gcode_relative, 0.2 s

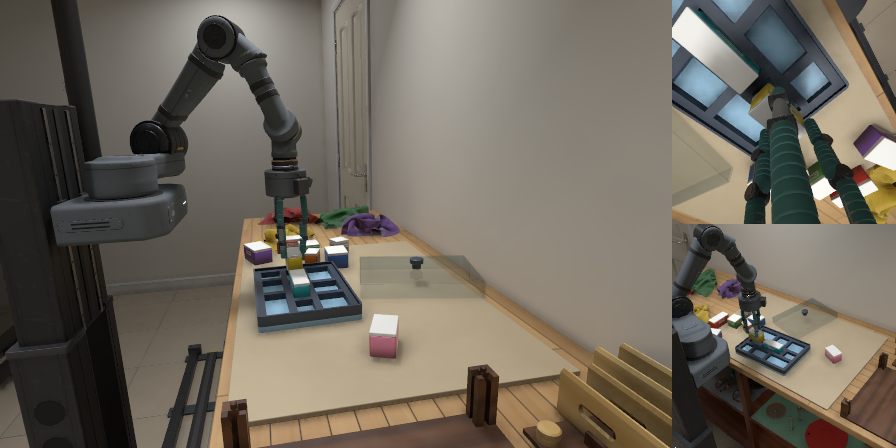R 407 56 106, -1 0 -100, -100 -4 1, 51. Base. Camera 356 -935 396, 17 96 -23, 98 -18 -3

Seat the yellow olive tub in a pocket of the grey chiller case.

G91 G1 X-0.7 Y-0.1 Z-15.3 A0.0 B0.2 C0.1 S45.9
